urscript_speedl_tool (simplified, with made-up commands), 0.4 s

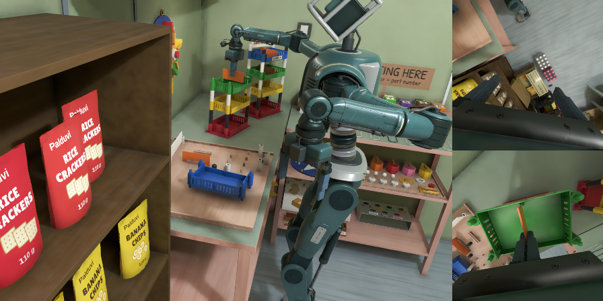R 66 462 1904, -1 100 0, 53 0 85, 2. L 218 466 831, -1 100 1, 64 1 -77, 110. Base. Camera 1580, 3 42 91, 100 -7 0

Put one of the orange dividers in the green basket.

right: speedl(in_tool([0.007, 0.001, 0.021, 0.00, 0.00, 0.00]), a=5)
right: rq_move(254)
left: speedl(in_tool([0.000, 0.000, 0.000, 0.00, 0.00, 0.00]), a=5)
left: rq_move(0)
set_base([0.000, 0.000, 0.000])
